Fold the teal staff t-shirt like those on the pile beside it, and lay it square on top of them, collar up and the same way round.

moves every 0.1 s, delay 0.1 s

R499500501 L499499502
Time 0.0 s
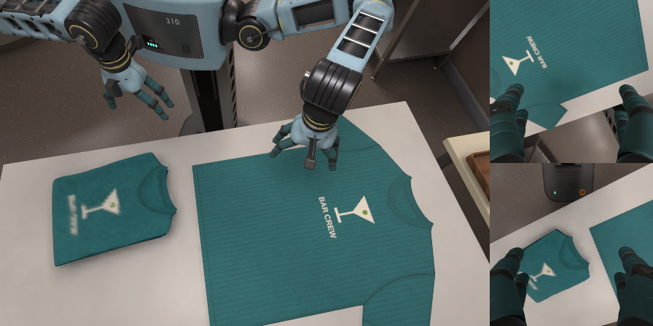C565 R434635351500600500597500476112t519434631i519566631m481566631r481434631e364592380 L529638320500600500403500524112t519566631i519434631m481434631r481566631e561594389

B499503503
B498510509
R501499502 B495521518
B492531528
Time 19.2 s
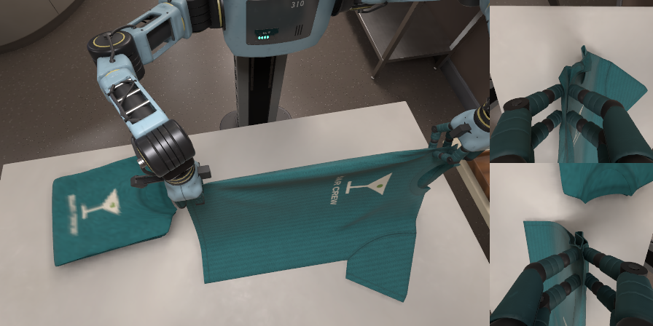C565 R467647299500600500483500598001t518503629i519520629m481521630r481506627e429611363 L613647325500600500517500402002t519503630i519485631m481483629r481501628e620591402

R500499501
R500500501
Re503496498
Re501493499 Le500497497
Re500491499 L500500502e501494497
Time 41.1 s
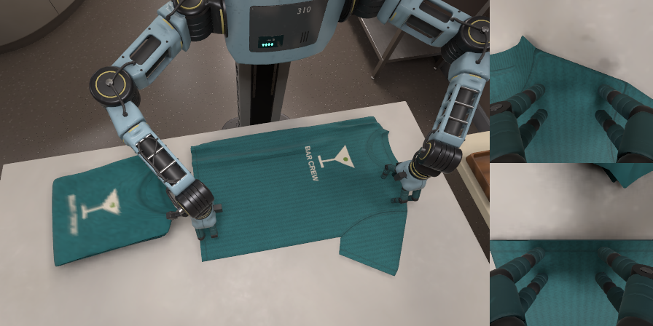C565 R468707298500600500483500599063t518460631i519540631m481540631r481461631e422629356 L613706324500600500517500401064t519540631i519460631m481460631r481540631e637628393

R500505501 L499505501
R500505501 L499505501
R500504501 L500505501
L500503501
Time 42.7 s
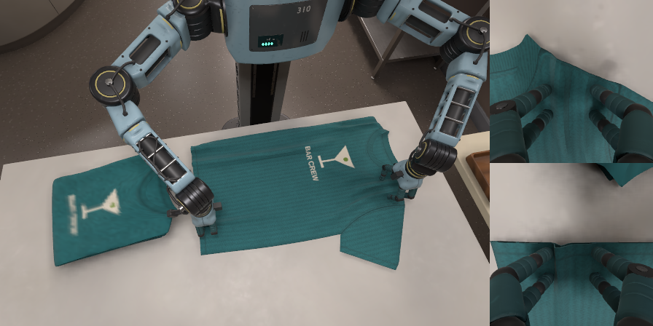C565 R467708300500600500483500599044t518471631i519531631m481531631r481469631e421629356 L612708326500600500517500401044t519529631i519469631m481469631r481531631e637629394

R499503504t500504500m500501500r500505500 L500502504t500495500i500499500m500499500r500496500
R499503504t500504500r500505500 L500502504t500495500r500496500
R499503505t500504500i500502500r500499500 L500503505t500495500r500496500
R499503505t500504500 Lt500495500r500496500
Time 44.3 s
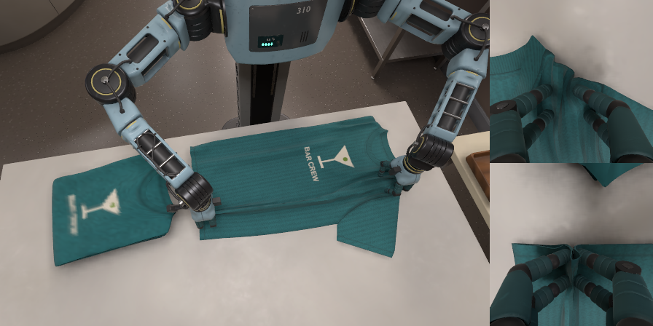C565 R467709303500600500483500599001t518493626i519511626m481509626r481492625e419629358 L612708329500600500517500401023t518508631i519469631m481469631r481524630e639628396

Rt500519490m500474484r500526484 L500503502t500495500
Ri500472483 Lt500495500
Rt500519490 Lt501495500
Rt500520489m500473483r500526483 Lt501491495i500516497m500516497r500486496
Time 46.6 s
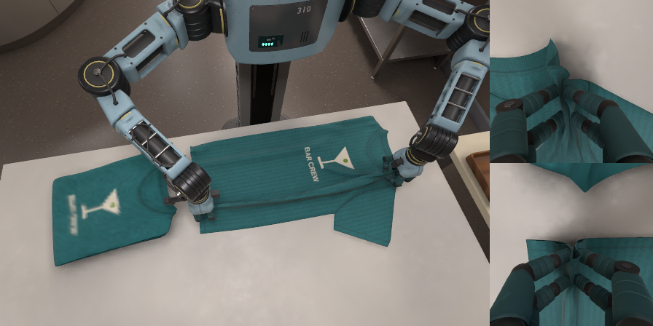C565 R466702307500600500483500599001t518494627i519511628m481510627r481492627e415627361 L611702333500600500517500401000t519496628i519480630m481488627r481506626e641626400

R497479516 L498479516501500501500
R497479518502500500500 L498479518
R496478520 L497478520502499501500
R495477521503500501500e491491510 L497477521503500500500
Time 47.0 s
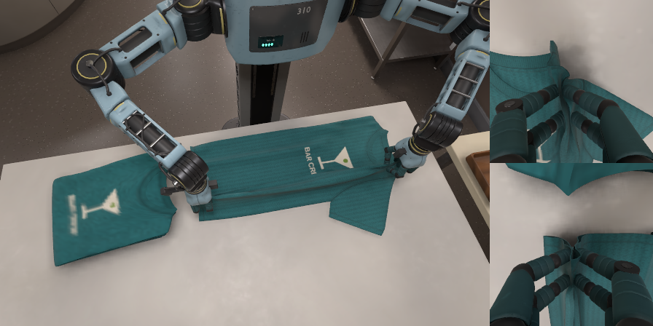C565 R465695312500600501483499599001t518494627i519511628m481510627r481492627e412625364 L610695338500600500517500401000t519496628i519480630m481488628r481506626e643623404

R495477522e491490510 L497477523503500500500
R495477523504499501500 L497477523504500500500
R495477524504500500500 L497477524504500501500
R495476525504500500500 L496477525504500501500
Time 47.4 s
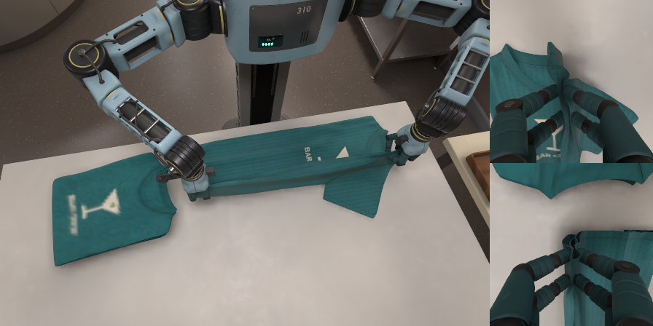C565 R463688319499600503483497598001t518495627i519511628m481510627r481492627e409622368 L609688345500600503517503402000t519496628i519480630m481488628r481506626e645621409

R495476525504500501500 L496476526504500501500
R495476525504500501500 L496476526504500501500
R496476525 L496475526
R496475525503500500500 L496475525503500500500m500528483
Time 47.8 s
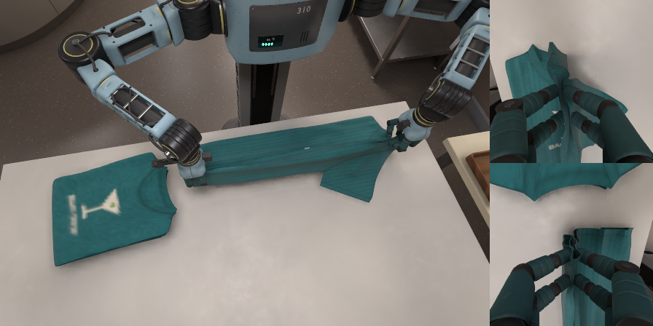C565 R462680326499600507483493598001t518495627i519511628m481510627r481492627e405620373 L608680353498600507517507402000t519496628i519480630m481488628r481506626e646620415

R496475525503500500500 L496475525503500500500
R495475525504500501500 L496475524504500500500
R495475524 L496475524
R496476523503500501500 L496476524503500501500
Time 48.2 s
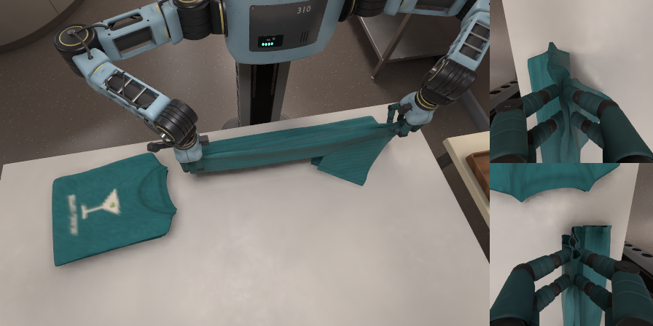C565 R461673334498600510483490598001t518495627i519511628m481510627r481493627e403619377 L607672360499600509518509402000t519496628i519480630m481488628r481506626e647619420

R496476523503500500500m500471481 L496476523503500501500
R496477523503500500500 L496477523503500501500
R496478522503500500500 L497478522503500501500
R496479521503500501500 L497479521503500501500
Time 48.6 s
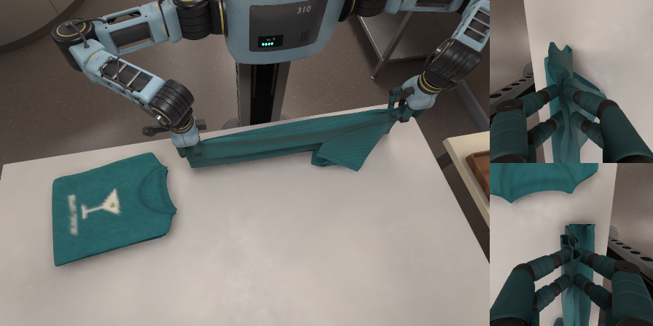C565 R459665342498599512483488598001t518495627i519512628m481510627r481493627e401619382 L605665368498599512517512402000t519496628i519480630m481487628r481506626e648618425

R496480520 L497480520503500500500
R497481519503500501500 L497481519
R497482518 L497482518503500500500i500537479
R497483518 L497483517
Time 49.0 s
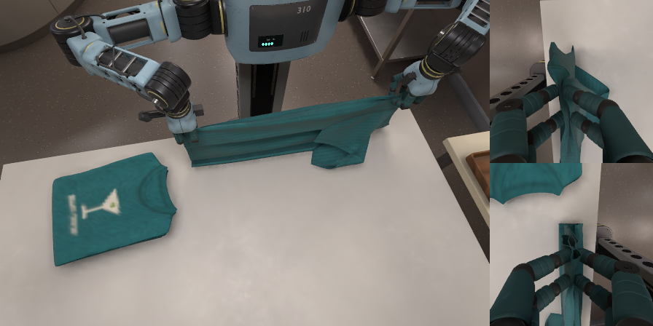C565 R458659348497599514483485598001t518495627i519512628m481510627r481493627e399618385 L604659374498599514517514403000t519496628i519480630m481487628r481506626e648618428

R497484516502500500500 L497484516502500501500
R497485515 L498485516
R497487514502500500500 L498487514502500501500
R498488512 L498488512
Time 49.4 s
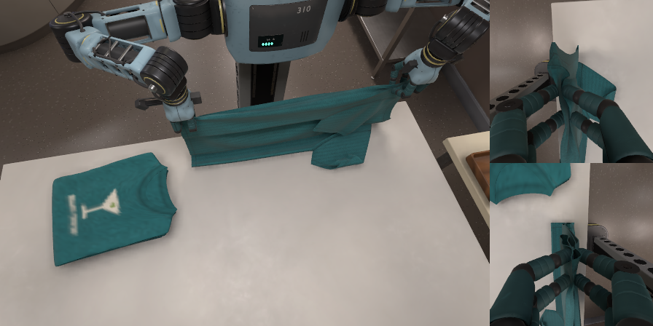C565 R457654353497599516483484597001t518495627i519512628m481510627r481493627e398618387 L604654379497599515517516403000t519496628i519480630m481487628r481506626e648617431

R499492509 L498492509
R499495505
hold
hold
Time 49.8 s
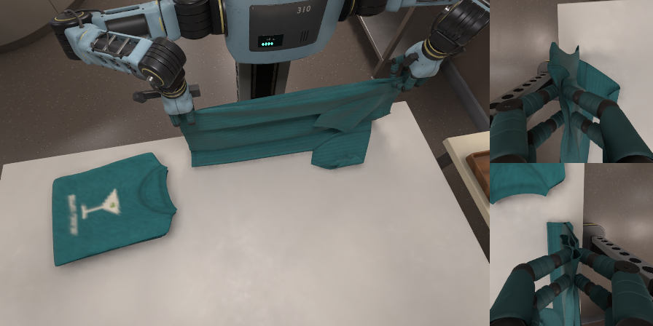C565 R457651355497599517483483597001t518495627i519512628m481510628r481493627e398618388 L603651381497599517517517403000t519496628i519480630m481487628r481506626e648617432

hold
hold
hold
hold
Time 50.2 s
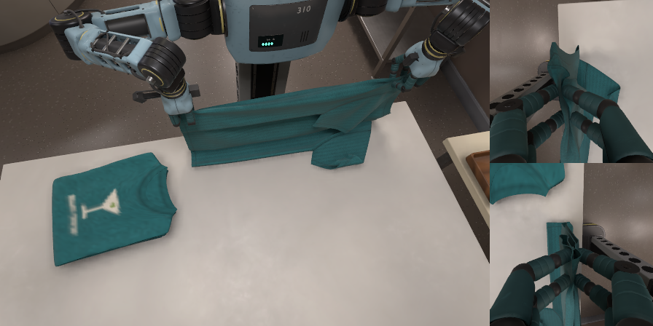C565 R457651355497599517483483597001t518495627i519512628m481510628r481493627e398617388 L603651381497599517517517403000t519496628i519480630m481487628r481506626e648617432

hold
hold
hold
hold
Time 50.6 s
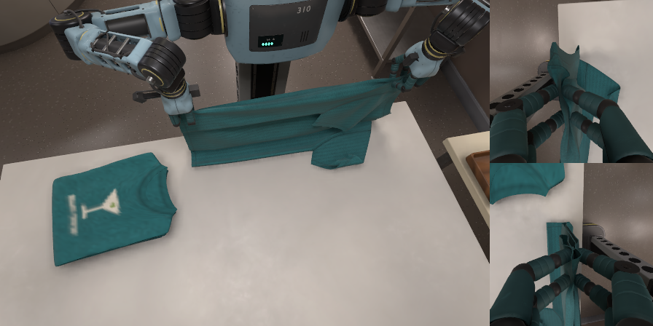C565 R457651355497599517483483597001t518495627i519512628m481510628r481493627e398617388 L603651381497599517517517403000t519496628i519480630m481487628r481506626e648617432

hold
hold
hold
hold
hold
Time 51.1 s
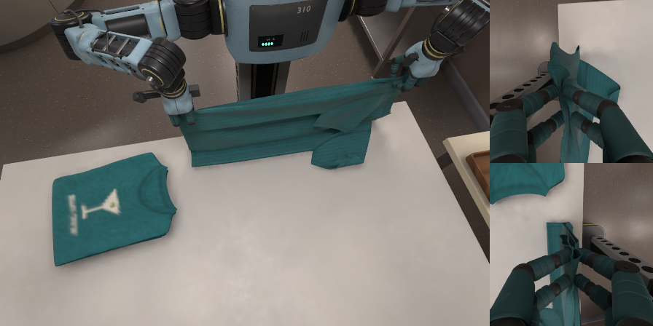C565 R457651355497599517483483597001t518495627i519512628m481510628r481493627e398617388 L603651381497599517517517403000t519496628i519480630m481487628r481506626e648617432

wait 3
R500502498 L501501498
R501504495501500500500 L501504495
R502506492 L502506491501500500500
R502507490 L502507490
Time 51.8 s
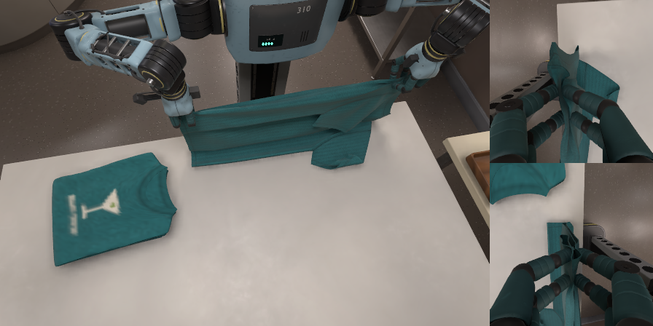C565 R457652354497598518483482597001t518495627i519512628m481510628r481493627e398617388 L603652380497598517517517403000t519496628i519480630m481487628r481506626e648617431

R502508489501500500500 L502508489501500500500
R501509488 L502509489
R502510488 L502510488501500500500
R502511487501500500500 L502511487
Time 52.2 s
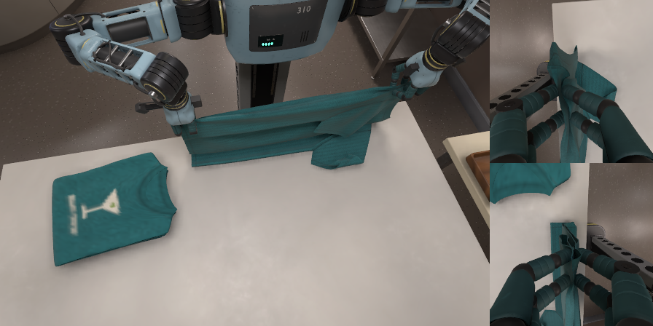C565 R458655350497598519483481597001t518495627i519512628m481510628r481493627e399617385 L604655376497598518517519403000t519496628i519479630m481487628r481506626e648617428

R502511486 L503511486501500500500
R502512485501500501500 L503512485501500500500
R502513485501500501500 L503513485
R503514485 L503514485501500500500
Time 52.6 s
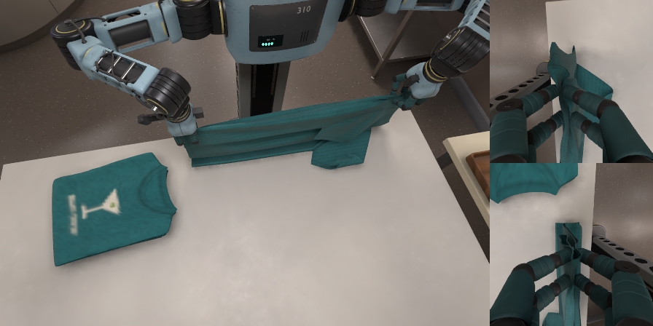C565 R459659345497598520483479596001t518495627i519512628m481510628r481493627e401618381 L605659372496598520517521404000t519496628i519479630m481487628r481506626e648617425

R503515484501500500500e506497489 L503514484501500500500
R503515483501500500500e507498487 L503515484502500500500e498499485
R502515483502500500500r500527482 L503516483e497498484
R503516483 L503516483502500500500e497498484
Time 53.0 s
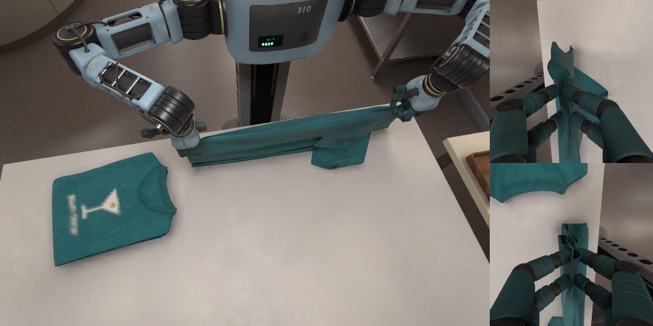C565 R460663340496597522483477596000t518495627i519512628m481510628r481493627e403617377 L606663366496597522517523404000t519496628i519479630m481487628r481506626e647617420

R502517483502500500500 L503517482
R503518482 L503517482501500501500
R503518482501500500500 L503518482501500501500
R503519482501500501500 L503518482502500501500
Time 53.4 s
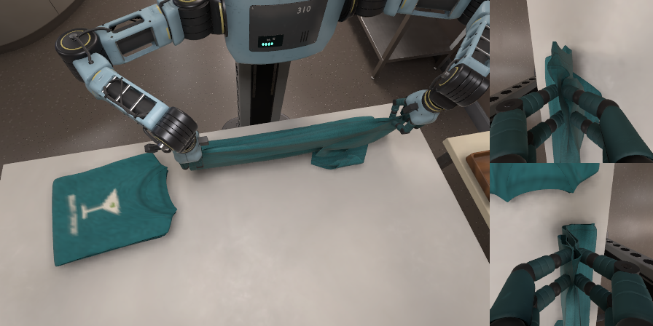C565 R460668335496597525483475595000t518495627i519512628m481510628r481493627e406618372 L607668361496597524517525405000t519496628i519479630m481487628r481505626e646617415

R503519482501500501500 L503519482
R503519482502500500500 L503519482502500500500
R503519482 L503519482
R503519482501500500500 L503519482501500500500
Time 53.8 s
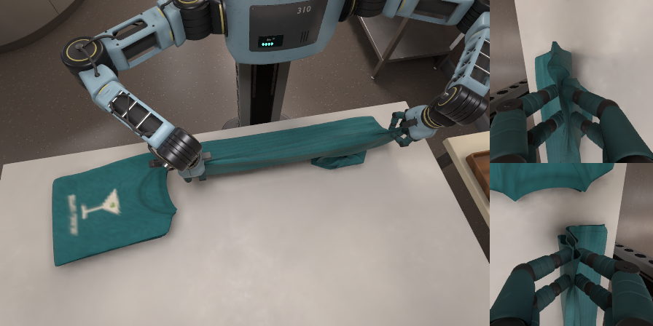C565 R462675328495596528484472595000t518495627i519512628m481510628r481493627e409619367 L608675354495596527517528405000t519496628i519479630m481487628r481505626e645618409

R503519482501500501500 L503519482501500500500
R503519482501500501500i500469480 L503519482501500500500
R503519482502500501500 L503519483501500500500
R503519483 L503519483501500500500
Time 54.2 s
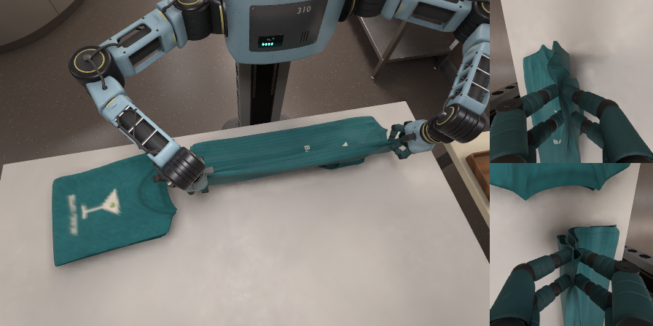C565 R463682322495595530484470594000t518495627i519512628m481510628r481493627e413621363 L609682348495595529516530406000t519496628i519479630m481487628r481505626e642620403

R502519484501500500500 L503519483501500500500
R502519484501500500500e514504488 L503519484502500500500
R502518484e515504488 L503518484
R503518485501500500500e517503486 L503518485501500500500
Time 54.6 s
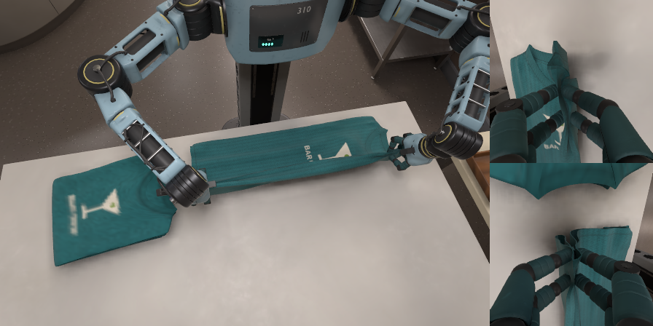C565 R464688316495595532484468593000t518495627i519512628m481510628r481493627e418623358 L610688342494595532516532407000t519496628i519479630m481487628r481505626e639622397

R503518485r500527482e517506487 L503517485501500500500
R502517486501500500500t500520489 L502517486
R502516486 L502516487
R502516487 L502516488500500500500
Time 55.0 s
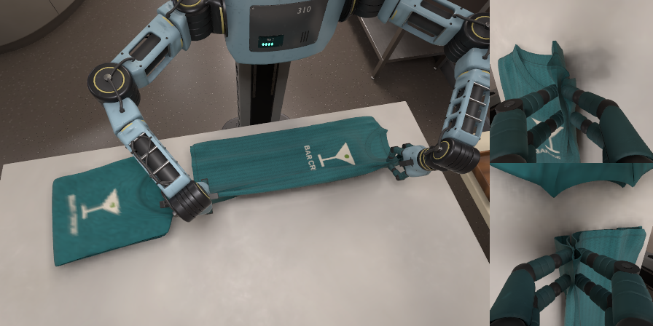C565 R465694311495594534484466593000t518495627i519512628m481510628r481493627e423625354 L611694337494594533516534407000t519496628i519479630m481487628r481505626e636624391

R502515488500500501500i500468479m500470480 L502516489501500500500
R502514489t500520488r500528481 L502515489
R502514490501500501500 L502514489
R502513491 L502513490500500500500
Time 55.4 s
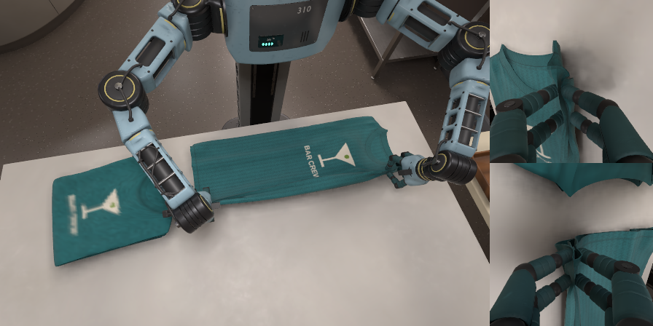C565 R465699307494594534484465592000t518496628i519512628m481510628r481493627e428627351 L612699333494594534516535408000t519496628i519479630m481487628r481505626e632627387

R501512492 L501512491500500500500
R501511492500500500500 L501511492
R501510493i500467479 L501510493
R501509494 L501509494500500500500
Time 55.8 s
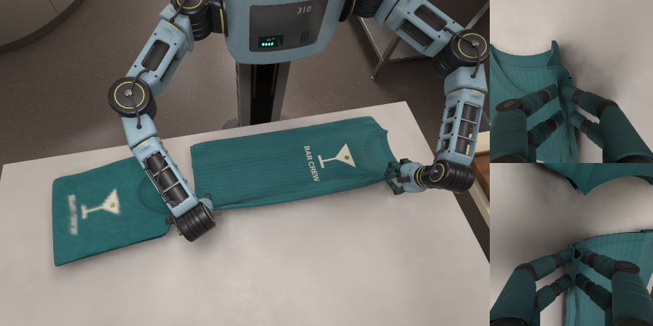C565 R466703304494593535484464592000t518496628i519512628m481511628r481494627e433630349 L612703330493593535516535408000t519496628i519479630m481487628r481505626e629629384

R501506496 L501506496
hold
R500501500
hold
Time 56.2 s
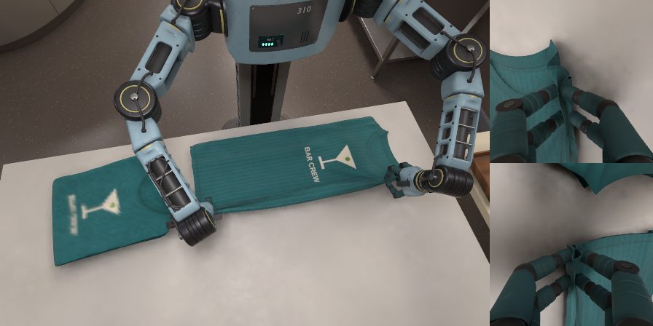C565 R466705302494593535484464592000t518496628i519512629m481511628r481494627e435631348 L612705328493593535516536408000t519496628i519479630m481487628r481505626e627630382

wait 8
Ri500468479r500527482 Lt500480486m500528483
Rt500511493i500477487m500478488r500517490 Lt500491493i500529487m500520490r500485492
Rt500493501i500497498m500498499r500497501 Lt500513501i500510497m500502499r500505501
Rt500480503i500512502m500514502r500482504 Lt500528503i500496501m500489503r500519505
Rt501478504i500515503m500517503r500479505 Lt500529503i500492501m500486503r500522505
Rt501481502i500516503m500518503r500479503 Lt500523502i500488502m500485503r500520504
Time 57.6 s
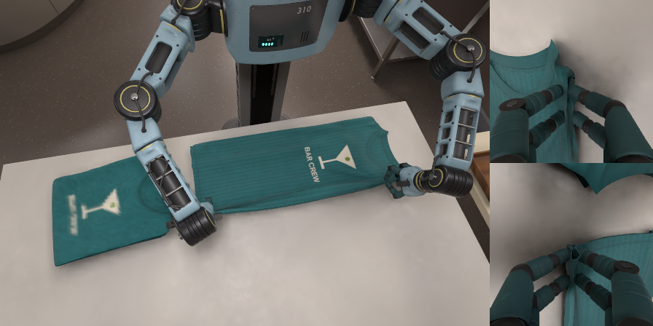C565 R466705302494593535484464592007t518489629i519512628m481512629r481490628e435631348 L612705328493593535516536408007t519507629i519484629m481486628r481510627e627630382

Rt500493500i500508501m500509501r500490501 Lt500509500i500494501m500492501r500509501
Rt500499500m500502500r500497500 Lt500501500m500498500
Rr500501500 Lr500499500
Rt500504500i500493499m500493499r500507499
Rt500509498i500484496m500484496r500516496
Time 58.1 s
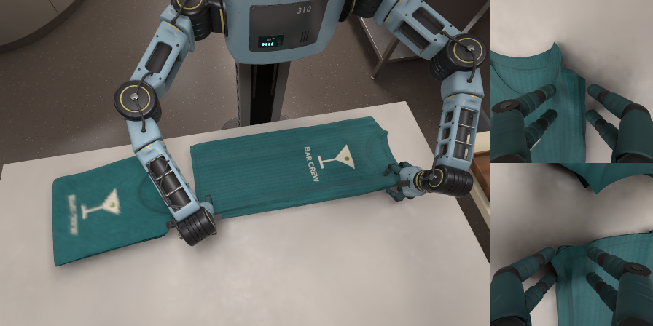C565 R466705302494593535484464592037t519473631i519527631m481527631r481472631e435631348 L612705328493593535516536408037t519527631i519474631m481473631r481527631e627630382

Rt500512496i500480494m500480494r500520494
Rt500508498i500487497m500488497r500512497
Ri500496500m500496500r500504500
Rt500500501i500502502m500502502r500498502
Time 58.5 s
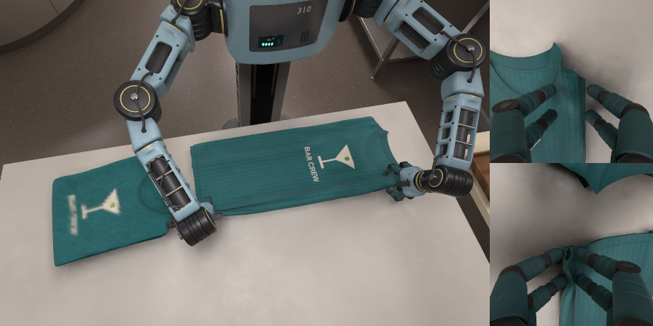C565 R466705302494593535484464592010t519484628i519510627m481511627r481488627e435631348 L612705328493593535516536408037t519526631i519474631m481473631r481526631e627630382

R500497501t500498501i500504502m500504502r500496502 L499498501t500509500i500491500m500492500r500509500
R500492500498500499500t500492503i500511503m500510503r500490503 L500492500498500499500t500514500i500486500m500487500r500514500
R500486499496500499500t500482503i500522503m500521503r500480503 L500486499496500499500t500512500
R500480498495500499500t500479501i500526502m500525502r500476502 L500480498495500499500m500492500r500508500
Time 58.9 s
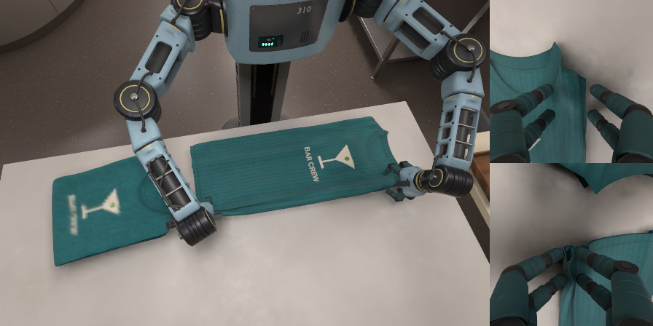C565 R466705302494594535484465592015t519482630i519513629m481515629r481485629e435631348 L612705328494594535516535408049t519533631i519468631m481468631r481532631e627630382

R500476499494500499500t500484500i500521501 L500476499494500499500i500497500
R500473500493500499500 L500473500493500499500
R500472502492500499500 L500471502492500499500
R501469506491500498500e481482509 L497469505491500499500
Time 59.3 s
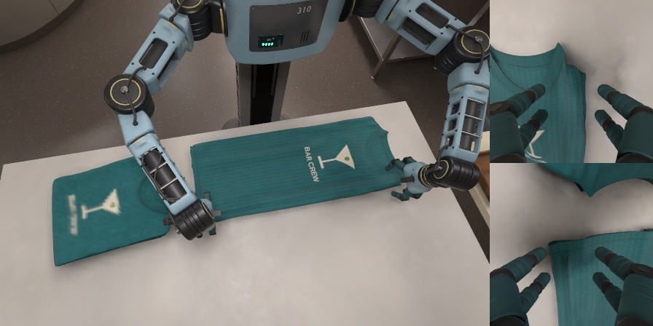C565 R466698301495596529483471594060t519461631i519538631m481538631r481463632e431628350 L613698327495596529517529406063t519540631i519460631m481461631r481540631e630627385

R502468511491500498500e478483513 L495467509490500499500e517483521
R503466516491500498500r500499500 L492467514490500499500
R503466521491500498500 L490467518491500499500
R504468523491500498500 L488468521492500499500
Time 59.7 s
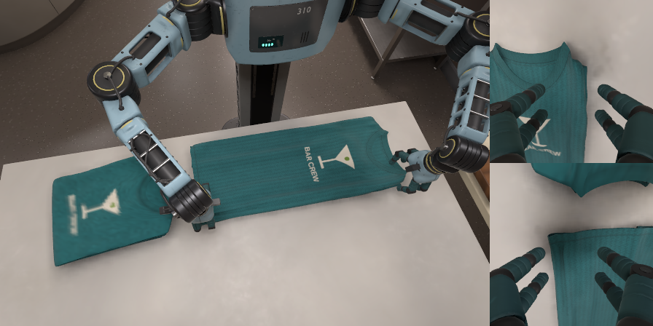C565 R467688303497598519483481597063t519461631i519540631m481539631r481461631e423622354 L611688329497598518517518403063t519540631i519460631m481461631r481540631e636622392

R504470524492500498500 L488470522492500499500
R504472525493500499500 L488472523493500499500
R504474525494500499500 L488474523494500499500
R504476526495500499500 L488476523495500499500
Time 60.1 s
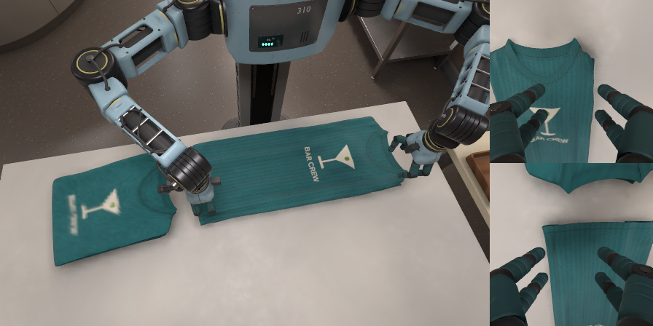C565 R468678310499600508483492598063t519461631i519540631m481539631r481461632e415619361 L608678335498600508517508402063t519540631i519460631m481461631r481540631e641618400

R504479526496500499500 L488479523496500499500
R503481525497500499500 L488481523497500499500
R503484524497500499500 L489484522497500500500
R503487522 L490486520
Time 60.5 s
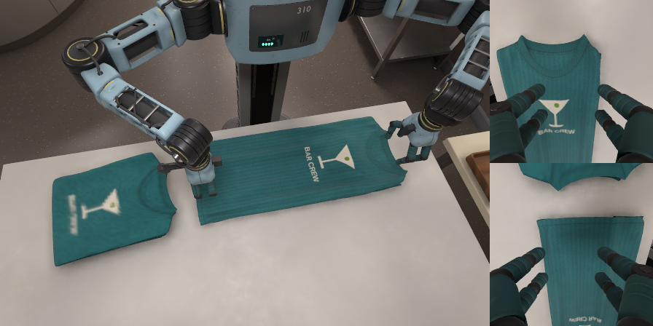C565 R470671318499600502483498598063t519461631i519540631m481539631r481461632e411618366 L604671342500600502517502402063t519540631i519460631m481461631r481540631e644616407

R502489519 L492490517499500500500
R501493513500500500500 L495493511
R500497507500500500500
L499498502500500500500
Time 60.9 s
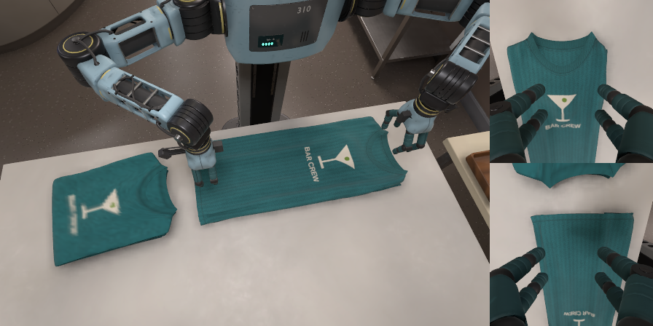C565 R470667324500600500483500598063t519461631i519540631m481539631r481461632e408617369 L601667347500600500517500402063t519540631i519460631m481461631r481540631e645616410

hold
hold
R504500507500503500500t500497500i500502500m500503500r500497500 L496501498500503500500t500502500i500498500m500497500r500502500
R509501514500507500500t500494500i500506500m500506500r500494500 L492502494500507500500t500506500i500494500m500494500r500506500
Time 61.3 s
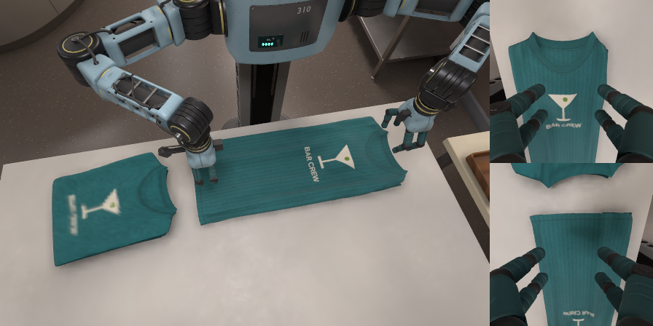C565 R470667325500600500483500599063t519461631i519540631m481539631r481461632e408617369 L601667348500600500517500402063t519540631i519460631m481461631r481540631e645616410

R513503520500510500500m500506500 L488503490500511500500
R516504523500513500500 L485504488500512500500
R518504525500514500500e502497497 L483504487500514500500
R520505527500516500500 L481505486499516500500
